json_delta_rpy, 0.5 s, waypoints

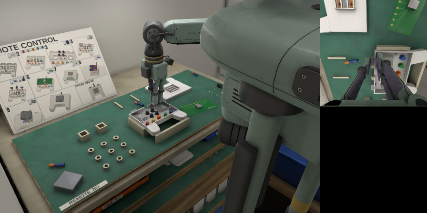R 629 14 69, 0 0 -100, -99 -16 0, 16. Base. Camera -83 432 551, 72 -44 -53, -53 -85 -1

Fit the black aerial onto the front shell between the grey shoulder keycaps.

{"arm": {"position": {"x": -0.4, "y": -3.9, "z": 10.0}, "rotation": {"roll": 0.0, "pitch": 0.0, "yaw": 0.6}, "grip": 0.26}}
